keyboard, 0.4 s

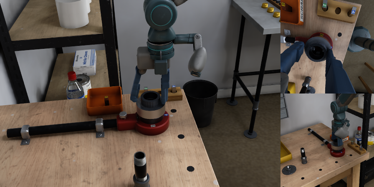R 33 499 723, 0 100 -1, 100 0 -4, 65. Camera 594, -3 55 83, 100 5 0

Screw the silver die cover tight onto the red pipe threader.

> a10 w20 q45
